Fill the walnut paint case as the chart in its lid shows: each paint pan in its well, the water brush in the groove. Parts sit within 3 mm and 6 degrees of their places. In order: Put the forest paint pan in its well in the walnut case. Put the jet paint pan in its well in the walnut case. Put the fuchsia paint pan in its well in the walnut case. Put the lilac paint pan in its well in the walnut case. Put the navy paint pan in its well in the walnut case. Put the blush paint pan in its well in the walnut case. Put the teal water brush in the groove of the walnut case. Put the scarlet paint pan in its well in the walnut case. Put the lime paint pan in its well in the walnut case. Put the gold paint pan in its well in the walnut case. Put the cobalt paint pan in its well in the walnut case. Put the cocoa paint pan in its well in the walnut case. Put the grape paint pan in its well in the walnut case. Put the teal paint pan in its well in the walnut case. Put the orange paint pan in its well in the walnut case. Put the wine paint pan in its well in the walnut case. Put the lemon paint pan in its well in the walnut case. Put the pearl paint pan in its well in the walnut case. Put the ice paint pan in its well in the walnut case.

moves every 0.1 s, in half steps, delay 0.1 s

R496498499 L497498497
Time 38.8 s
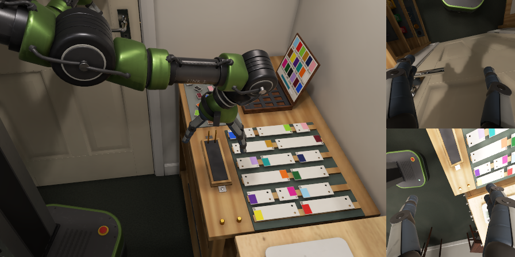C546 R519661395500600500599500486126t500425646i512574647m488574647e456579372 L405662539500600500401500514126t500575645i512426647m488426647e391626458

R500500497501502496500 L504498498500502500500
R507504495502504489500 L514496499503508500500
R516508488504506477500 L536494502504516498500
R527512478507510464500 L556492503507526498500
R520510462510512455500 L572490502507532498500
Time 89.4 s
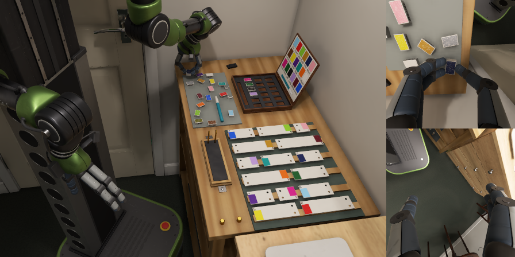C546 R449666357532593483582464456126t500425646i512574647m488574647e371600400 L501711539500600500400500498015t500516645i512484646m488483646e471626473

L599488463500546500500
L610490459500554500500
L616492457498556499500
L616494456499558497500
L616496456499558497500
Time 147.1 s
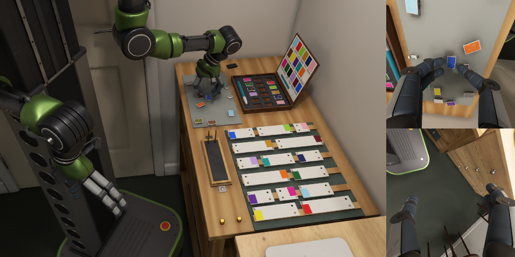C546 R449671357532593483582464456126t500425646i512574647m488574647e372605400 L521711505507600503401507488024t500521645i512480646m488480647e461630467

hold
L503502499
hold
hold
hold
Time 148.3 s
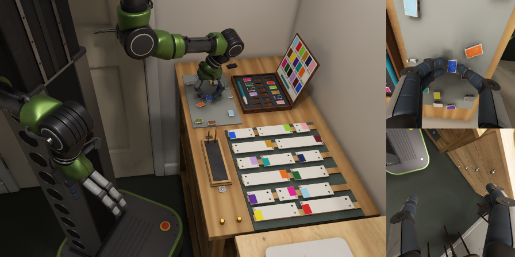C546 R449671356532593483582464456126t500425646i512574647m488574647e372605400 L522714503504600502401504486024t500521645i512480646m488480647e464631468

L500510500
hold
hold
hold
Lt500495500i500504500m500505500
hold
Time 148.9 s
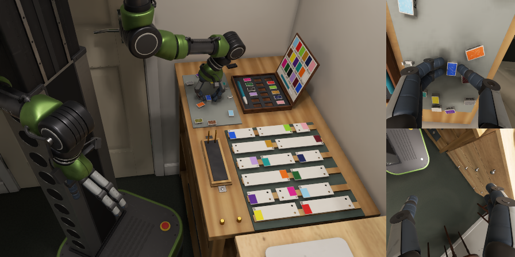C546 R449671356532593483582464456126t500425646i512574647m488574647e372605400 L522716503502600501401502485024t500521645i512480646m488480647e466631469

Lt500495500i500504500
Lt500498499
Lt500494498i500503499m500504499
Li500503499
L500490500502502496500i500504498m500504498
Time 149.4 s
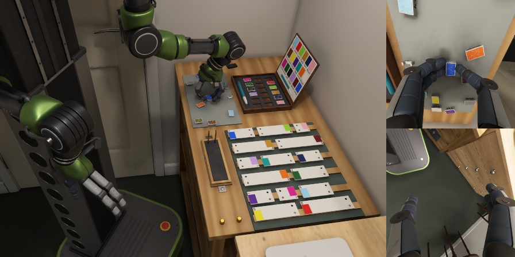C546 R449671356532593483582464456126t500425646i512574647m488574647e372605400 L522716503502600501401502485016t500517645i512483647m488484647e466631469

L498470499504504491500i500504499
L501460498506506487500
L506466496505510489500m500504499
L521476495503522495500
L538484492503536499500
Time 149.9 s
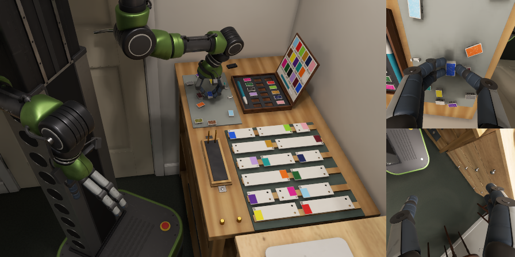C546 R449671357532593483582464456126t500425646i512574647m488574647e372605400 L522711503507600503401507488015t500517645i512484646m488485646e462630467

L554486491503550504500
L564490489504562506500
L569492488503570508500
L570494486503572508500
L571496484502574505500
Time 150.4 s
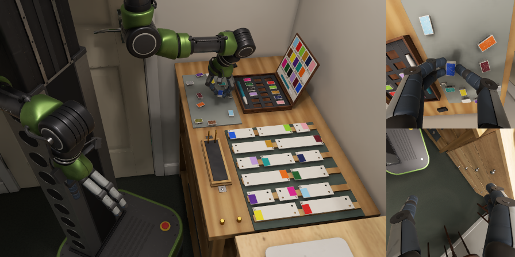C546 R449671357532593483582464456126t500425646i512574647m488574647e372605400 L534708501506600502404506526015t500517645i512484646m488485646e467631470

L571496484502574505500
L570498486500574504500
L570500486501574503500
L572502487501574503500
L572504485501574503500
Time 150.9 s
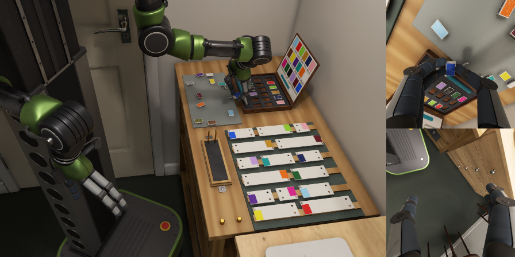C546 R449671356532593483582464456126t500425646i512574647m488574647e372605400 L549708498503600501432502573015t500517645i512484646m488485646e477630472

L572506487501570503500
L567508487501564503500
L555510488499552502500
L543510490500538500500
L526510493500522500500
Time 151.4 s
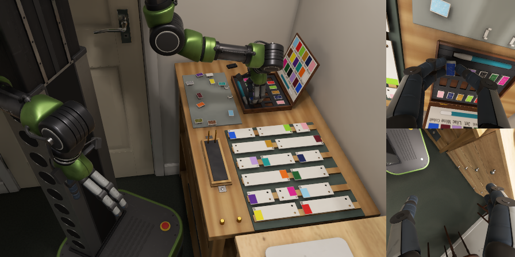C546 R449671356532593483582464456126t500425646i512574647m488574647e372605400 L563709496500600500472500596015t500517645i512484646m488485646e486629472

hold
hold
L500500500
hold
hold
hold
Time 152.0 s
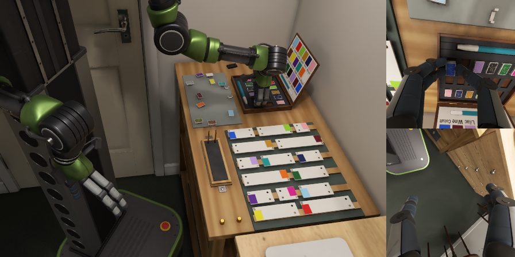C546 R449671356532593483582464456126t500425646i512574647m488574647e372605400 L567711495500600500485500599015t500517645i512484646m488485646e488629472

L499504502500504500500
L499512502500508500500
L499514502
L499514502
hold
hold
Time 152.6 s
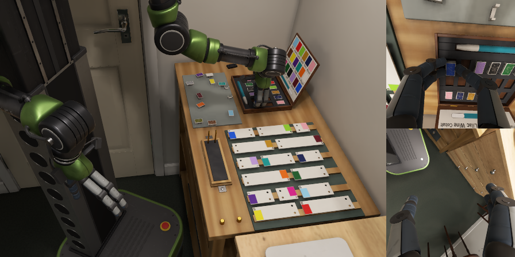C546 R449671356532593483582464456126t500425646i512574647m488574647e372605400 L568713495500600500488500599015t500517645i512484646m488485646e489629472

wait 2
Lt500498499i500502499m500502499
L498496499t500501500i500501500m500501500
L498494499t500502500i500498500m500498500
L498490499t500502500i500497500m500497500
L496482498t500502500i500496500m500497500
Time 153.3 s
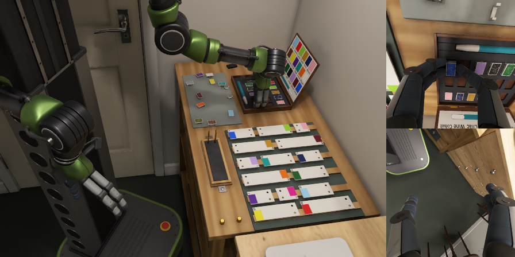C546 R449671356532593483582464456126t500425646i512574647m488574647e372605400 L568713495500600500488500599017t500518645i512483647m488484647e489629472

L489476495i500498500m500497500
L469470482
L445470468t500501500
L419474452m500499500
L401482443t500501500
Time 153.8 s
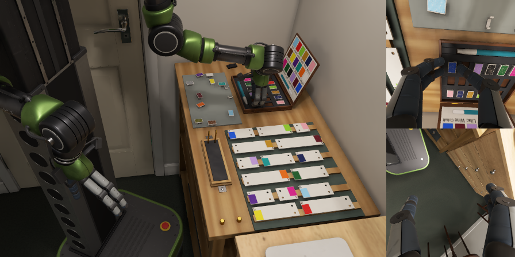C546 R450671356531593483583464456126t500425646i512574647m488574647e372605400 L563709493500600500488500599023t500520645i512480647m488481647e482630471

L392490439
L390496438
L390502438
L392508439
L399516442
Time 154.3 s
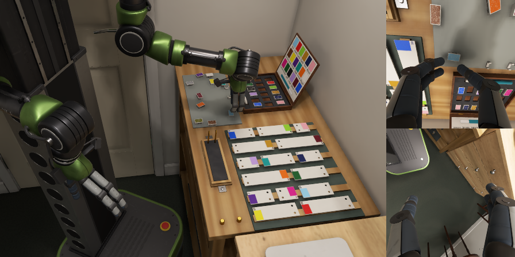C546 R449671356532593483582464456126t500425646i512574647m488574647e372605400 L541706480500600500488500599024t500521645i512480647m488480647e460630472

L412520451
L437522464
L460520478
L481514488
hold
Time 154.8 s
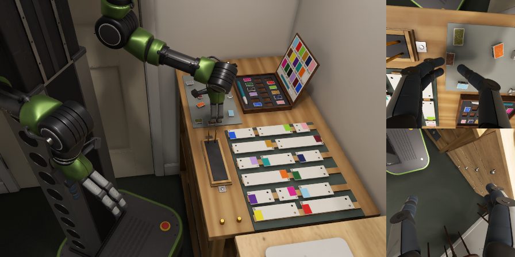C546 R449671356532593483582464456126t500425646i512574647m488574647e372605400 L524710470500600500488500599024t500521645i512480647m488480647e448628478

hold
hold
hold
L498512499500502500500
L498522499
L498528499
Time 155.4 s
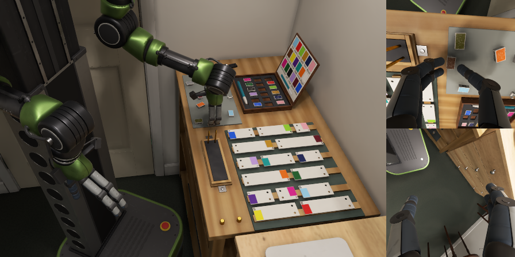C546 R449671356532593483582464456126t500425646i512574647m488574647e372605400 L523711470500600500488500599024t500521645i512480647m488480647e448628478

L500524500
L500516500
hold
hold
hold
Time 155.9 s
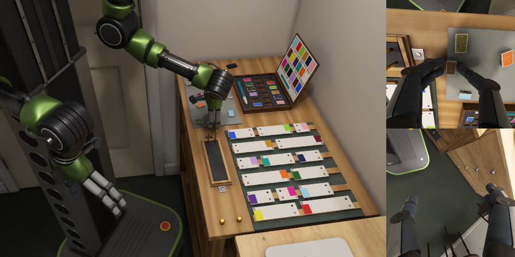C546 R449671356532593483582464456126t500425646i512574647m488574647e372605400 L523716470500600500489500599024t500521645i512480647m488480647e449628478

Lt500496500i500504500m500504500
Lt500495500i500505500m500505500
Lm500505500
Lt500498499m500502499
Lt500495498i500504499m500503499
hold
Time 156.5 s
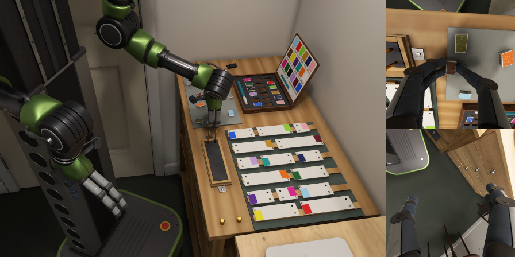C546 R449671356532593483582464456126t500425646i512574647m488574647e372605400 L523716470500600500489500599017t500518646i512484647m488484647e449628478

L501496498t500495499m500504499
L500480500
L500464500
L505464507
L514472521
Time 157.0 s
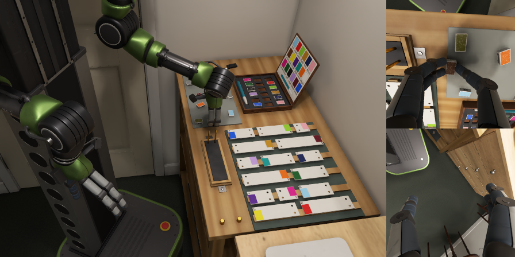C546 R449671356532593483582464456126t500425646i512574647m488574647e372605400 L523713470500600500489500599015t500517645i512484647m488484646e448628478

L530482542
L549486563500498500500
L565488584
L578490598500498500500
L583492607
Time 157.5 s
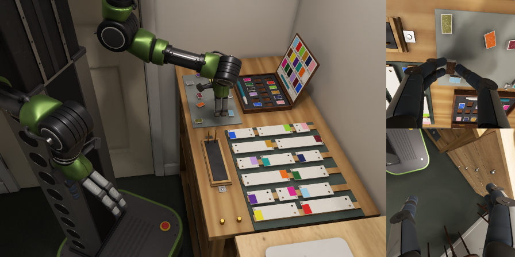C546 R449671356532593483582464456126t500425646i512574647m488574647e372605400 L530709479500600499488501599015t500517645i512484647m488484646e451629473

L586494610503498499500
L585496612503498499500
L586498610
L584500609
L584502609501498498500
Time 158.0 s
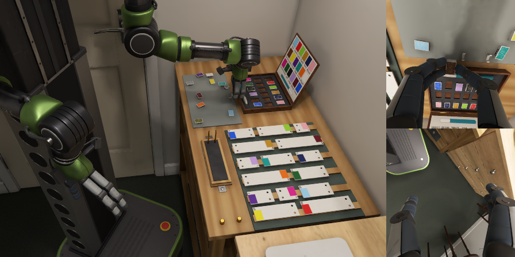C546 R449671356532593483582464456126t500425646i512574647m488574647e372605400 L549708502500600499487501599015t500517645i512484647m488484646e469631471

L584504609
L582506608
L578508600502498501500
L568508588
L550508565
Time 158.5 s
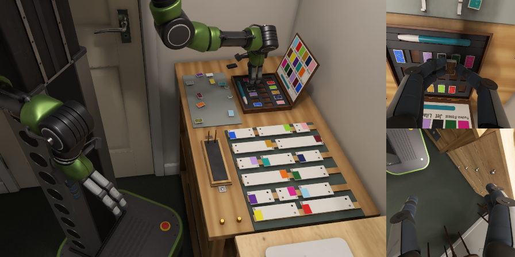C546 R449671357532593483582464456126t500425646i512574647m488574647e372605400 L565709524500600499486501599015t500517645i512484647m488484646e492627480

L532508543
L514504521
hold
hold
hold
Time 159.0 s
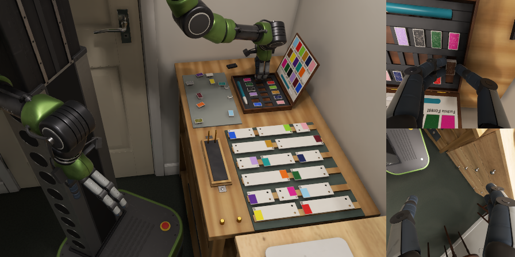C546 R450671357531593483583464456126t500425646i512574647m488574647e372605400 L574711535499600499485501599015t500517645i512484647m488484646e503623486

Li500504498
hold
hold
L498506499501498498500
L498512499
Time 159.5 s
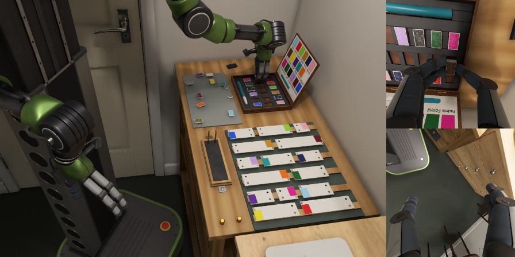C546 R449671357531593483583464456126t500425646i512574647m488574647e372605400 L574711535500600500485500599015t500517645i512485646m488484646e503623486

L498514499
L498510499
L498506499
L498502499
hold
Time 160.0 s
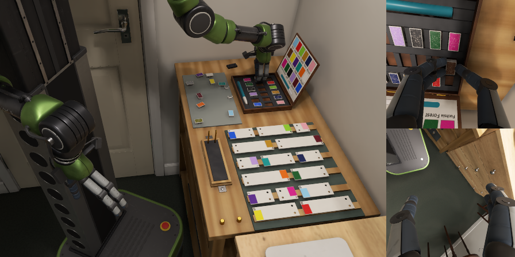C546 R449671357532593483582464456126t500425646i512574647m488574647e372605400 L574714535500600500485500599015t500517645i512485646m488484646e504623486

hold
hold
hold
L496498498
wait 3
L498496499t500497499i500503499m500503499
Lt500499500i500501500m500501500
L498492499t500501500i500499500m500499500
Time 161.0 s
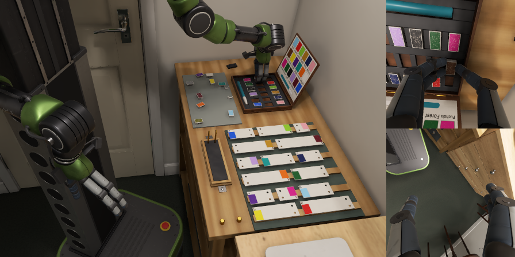C546 R449671357531593483582464456126t500425646i512574647m488574647e372605400 L574714535500600500485500599015t500517645i512485646m488484646e504623486

L496488498t500502500i500498500m500498500
L494482499t500503500i500497500m500497500
L487476500500498500500
L465470503500496500500i500498500m500498500
L436470506500492500500
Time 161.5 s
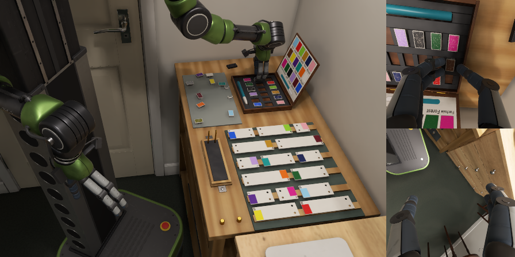C546 R449671357531593483583464456126t500425646i512574647m488574647e372605400 L573711535500600500484500599022t500521646i512481646m488481647e502624485

L407476507500488500500i500499500m500499500
L390482510500484500500i500499500
L378488510500484500500
L376492511500484500500
L376496511500482500500
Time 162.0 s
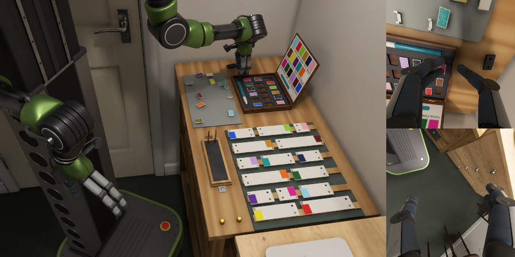C546 R449671357532593483582464456126t500425646i512574647m488574647e372605400 L552706537501600500475500597023t500521646i512480646m488480647e486629480

L376500511499482502500
L376506511501482503500
L378510510501484503500
L387516510502486501500
L402520509500488500500
